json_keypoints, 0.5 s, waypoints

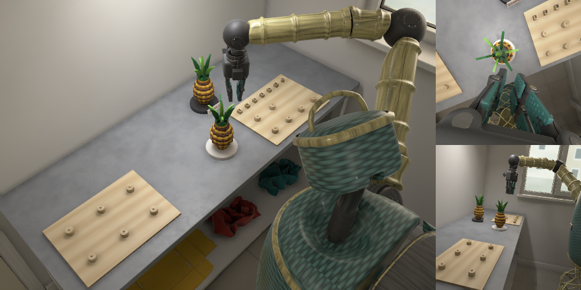R 642 -257 1098, 3 -1 -100, -59 -81 -1, 18. Base. Camera -132 499 1997, 51 -45 -73, -66 -75 -1
{"arm": {"points": [639.0, -255.3, 1218.4, 653.6, -241.2, 1098.6, 631.2, -272.0, 1098.3]}, "base": [0.0, 0.0, 0.000]}

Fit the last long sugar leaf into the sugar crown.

{"arm": {"points": [568.4, -243.1, 1221.0, 579.8, -226.6, 1101.1, 557.4, -257.3, 1100.8]}}
